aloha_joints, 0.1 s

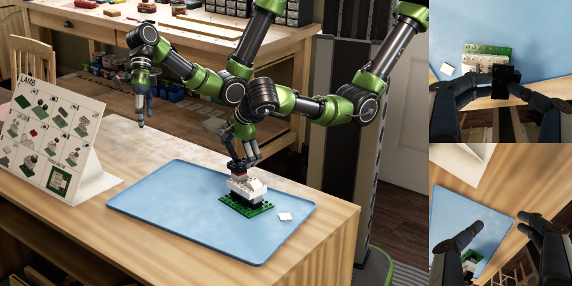R joints 41 20 112 38 -108 135, 481 -483 175, 0 0 -100, -92 -40 0, 58, tips 0 -38 145, 12 37 146, -12 37 146. L joints -32 32 81 43 -102 110, 526 -147 115, -1 -4 -100, -42 -91 4, 21, tips 0 19 127, 12 -19 129, -12 -19 129. Torso joints 619. Base. Camera 1760 396 827, -81 -40 -43, -45 90 -1
[-0.551, 0.550, 1.410, 0.752, -1.772, 1.919, 0.17, 0.000, 0.019, 0.127, 0.012, -0.019, 0.129, -0.012, -0.019, 0.129, 0.715, 0.343, 1.955, 0.658, -1.878, 2.356, 0.46, 0.000, -0.038, 0.145, 0.012, 0.037, 0.146, -0.012, 0.037, 0.146, 0.619, 0.000, 0.000, 0.000]

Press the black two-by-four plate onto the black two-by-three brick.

[-0.551, 0.549, 1.417, 0.752, -1.774, 1.922, 0.19, 0.000, 0.022, 0.127, 0.012, -0.021, 0.129, -0.012, -0.021, 0.129, 0.715, 0.344, 1.957, 0.659, -1.880, 2.358, 0.46, 0.000, -0.038, 0.145, 0.012, 0.037, 0.146, -0.012, 0.037, 0.147, 0.618, 0.000, 0.000, 0.000]
